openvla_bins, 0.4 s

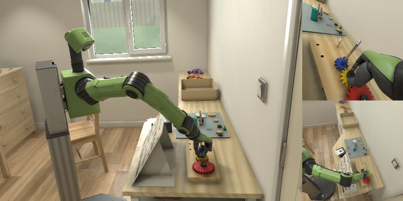R 248 262 1253, 7 94 34, 88 -22 43, 11, tips 15 29 125, 16 66 125, 6 45 70, -10 42 62. Base. Camera 737, -6 -94 -32

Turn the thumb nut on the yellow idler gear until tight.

128 128 128 128 128 128 49 123 111 132 127 144 132 128 128 128 128 128 128 128 128 128
